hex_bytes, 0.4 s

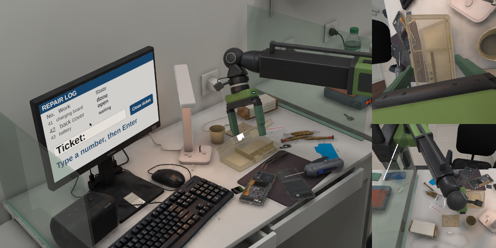R 156 947 1584, 14 84 -53, -63 49 60, 110. Camera 1010, -3 49 87, 100 5 0

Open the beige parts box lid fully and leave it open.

8088317D175291D7CF03A
